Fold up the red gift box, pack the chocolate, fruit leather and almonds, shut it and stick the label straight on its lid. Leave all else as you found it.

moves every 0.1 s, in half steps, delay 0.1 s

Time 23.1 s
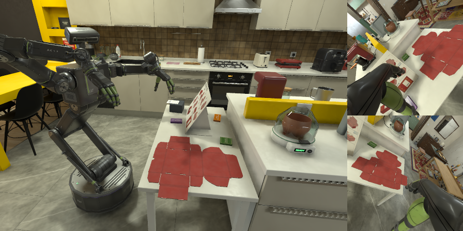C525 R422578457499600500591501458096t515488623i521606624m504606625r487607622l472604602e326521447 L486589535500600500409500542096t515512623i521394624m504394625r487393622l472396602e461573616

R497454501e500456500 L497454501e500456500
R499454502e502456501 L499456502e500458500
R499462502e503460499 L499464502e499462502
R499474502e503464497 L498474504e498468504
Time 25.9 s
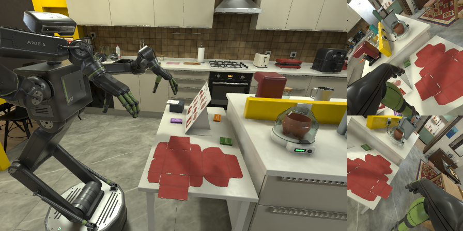C525 R454567398499600500599501488096t515488623i521606624m504606625r487607622l472604602e364507362 L490578493500600501401500512096t515512623i521394624m504394625r487393622l472396602e441560564

B510471516
B507479512
B504487507
hold
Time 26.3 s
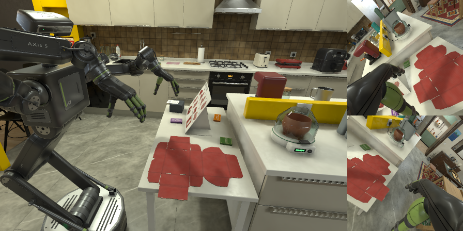C525 R460567391499600500600501493096t515488623i521606624m504606625r487607622l472604602e373507349 L491578487500600501400500507096t515512623i521394624m504394625r487393622l472396602e439560555

hold
hold
hold
hold
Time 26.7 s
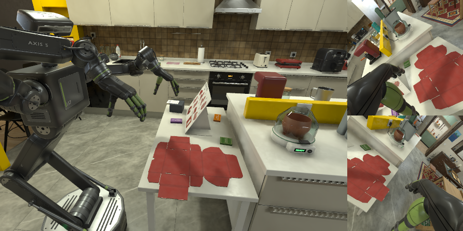C525 R459567392499600500600501493096t515488623i521606624m504606625r487607622l472604602e374507348 L491578488500600500400500507096t515512623i521394624m504394625r487393622l472396602e439560554

hold
hold
hold
hold
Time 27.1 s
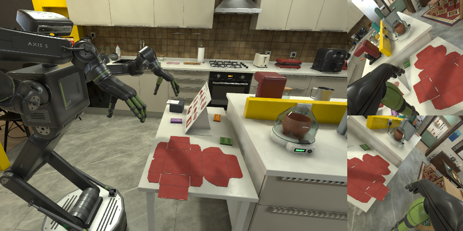C525 R460567391499600500600501493096t515488623i521606624m504606625r487607622l472604602e374507348 L491578487500600500400500507096t515512623i521394624m504394625r487393622l472396602e439560554

Re504506495
Re513526480
Re521546468
R498500499e523554467
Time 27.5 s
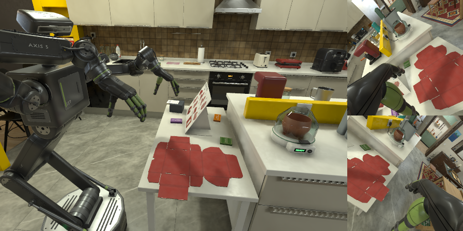C525 R460567391499600500600501493096t515488623i521606624m504606625r487607622l472604602e375509346 L491578487500600500400500507096t515512623i521394624m504394625r487393622l472396602e439560554

Re524552471
Re525550474
Re525546478
Re523544482
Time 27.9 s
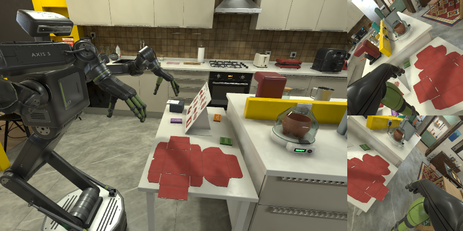C525 R460567391499600500600501493096t515488623i521606624m504606625r487607622l472604602e380521339 L491578487500600500400500507096t515512623i521394624m504394625r487393622l472396602e439560554

R497500501e522544485
Re523544488
Re524542491
Re522536494
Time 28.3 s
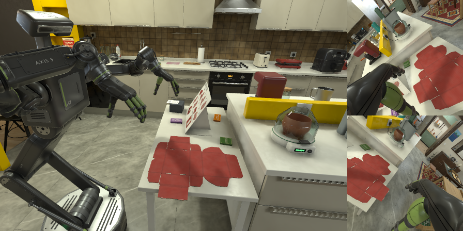C525 R460567391499600500600501493096t515488623i521606624m504606625r487607622l472604602e384530336 L491578487500600500400500507096t515512623i521394624m504394625r487393622l472396602e439560554

Re521534496
Re521534496
Re522534499
Re520536498
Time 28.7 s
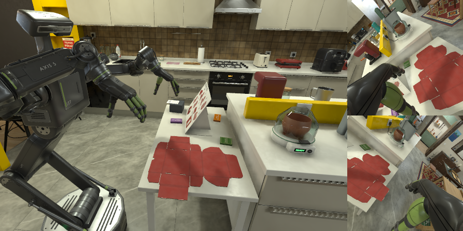C525 R460567391500600500600500493096t515488623i521606624m504606625r487607622l472604602e390540334 L491578487500600500400500507096t515512623i521394624m504394625r487393622l472396602e439560554

hold
hold
R497498503499500502500e506506501
hold
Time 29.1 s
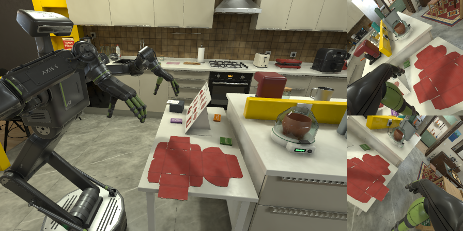C525 R460567391500600500600500493096t515488623i521606624m504606625r487607622l472604602e391543334 L491578487500600500400500507096t515512623i521394624m504394625r487393622l472396602e439560554

hold
hold
hold
R499496497501502498500
R500494491501504498500
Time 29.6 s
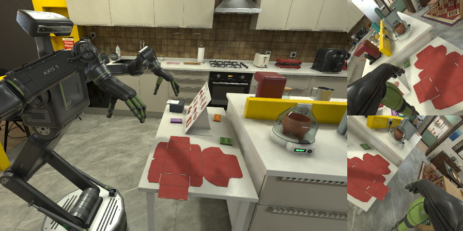C525 R460567391499600500600501493096t515488623i521606624m504606625r487607622l472604602e392543334 L491578487500600500400500507096t515512623i521394624m504394625r487393622l472396602e439560554

R498492484501504498500
R496492479501506498500e481494494
R497490472499508497500e478488495
R498486469499510497500e475492491
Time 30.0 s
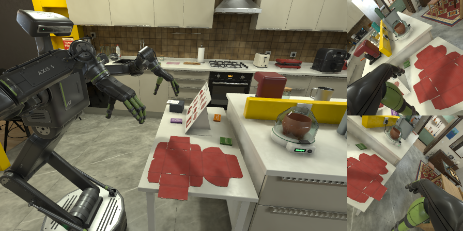C525 R460566387500600500599500489096t515488623i521606624m504606625r487607622l472604602e389543333 L491578487500600500400500507096t515512623i521394624m504394625r487393622l472396602e439560554

R497486462502512496500e475496493
R496486455502514496500e469498491
R494486449502514495500e463498490
R493484447504514495500e461502489
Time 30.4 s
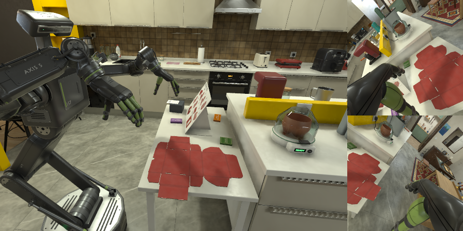C525 R460564378503600501598497480096t515488623i521606624m504606625r487607622l472604602e383542332 L491578487500600500400500507096t515512623i521394624m504394625r487393622l472396602e439560554

R490486443505516493500e461508489
R489488441507518494500e459512489
R486490437509518493500e458516491
R484494436509516493500e456518492
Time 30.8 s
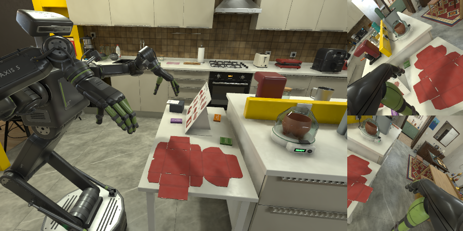C525 R458561363508599507594494466096t515488623i521606624m504606625r487607622l472604602e372544329 L491578487500600500400500507096t515512623i521394624m504394625r487393622l472396602e439560554

R484496436512516492500e458524492
R485500439515516491500e459530493
R485508443517516492500e467538495
R487512449518514493500e471544496
